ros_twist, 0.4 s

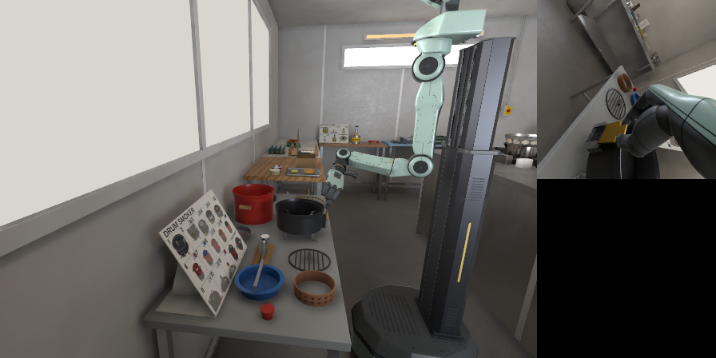R 457 70 158, 41 14 -90, -5 99 13, 8, tips 20 37 148, 21 75 150, 8 54 75, -14 51 68. Base. Camera 480 1312 597, 20 -95 -25, -98 -20 0

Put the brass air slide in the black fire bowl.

twist: {linear: {x: 0.000, y: -0.008, z: -0.005}, angular: {x: -0.02, y: 0.00, z: 0.00}}
gripper: {position: 0.000}
thumb: {thumb_x: 0.000, thumb_y: 0.000, thumb_z: 0.000}
index: {index_x: 0.000, index_y: 0.000, index_z: 0.000}
middle: {middle_x: 0.000, middle_y: 0.000, middle_z: 0.000}
ring: {ring_x: 0.000, ring_y: 0.000, ring_z: 0.000}
cmd_vel: {linear: {x: 0.000, y: 0.000}, angular: {z: 0.000}}
